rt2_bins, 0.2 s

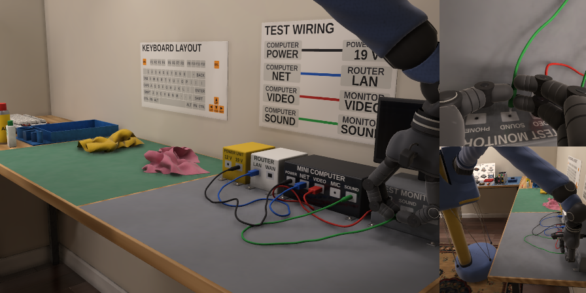R 362 -1084 42, 12 21 -97, 47 85 24, 0, tips 0 -11 158, 15 10 159, -15 11 159. Base. Camera -515 -972 345, 95 25 -20, 26 -97 1

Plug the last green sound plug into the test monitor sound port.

0 131 126 128 128 128 128 255 128 128 128 128 128 128 128 128 128 128 128 128
